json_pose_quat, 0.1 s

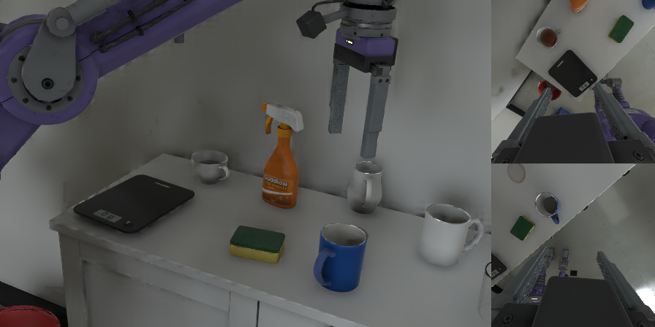R 559 -151 319, 0 0 -100, 0 -100 0, 80. L 413 294 376, 0 0 -100, 0 -100 0, 72. Camera 185 -756 577, 32 86 -40, 94 -33 5
{"right": {"position": [0.559, -0.151, 0.319], "rotation": [0.000, 1.000, 0.000, 0.000], "gripper": 0.080}, "left": {"position": [0.413, 0.294, 0.376], "rotation": [0.000, 1.000, 0.000, 0.000], "gripper": 0.072}}

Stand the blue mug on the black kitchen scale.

{"right": {"position": [0.559, -0.151, 0.318]}, "left": {"position": [0.428, 0.272, 0.359], "rotation": [0.001, 1.000, 0.000, 0.006], "gripper": 0.068}}
